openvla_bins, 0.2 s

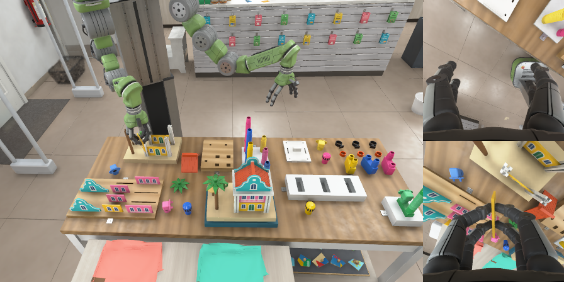R -313 -6 1179, -1 77 64, 86 -32 39, 0, tips 18 -6 146, 18 8 146, -18 8 145, -18 -7 146. L 361 -221 1375, 4 73 68, -90 33 -30, 126, tips 18 74 147, 18 -74 147, -18 -74 147, -18 74 147. Base. Camera 986, -4 -73 -68

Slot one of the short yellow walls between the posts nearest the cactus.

129 96 151 132 169 166 0 128 128 128 128 128 128 128 128 128 128 128 128 128 128 128 128 128 128 255 128 128 128 128 128 128 128 128 128 128 128 128 128 128 128
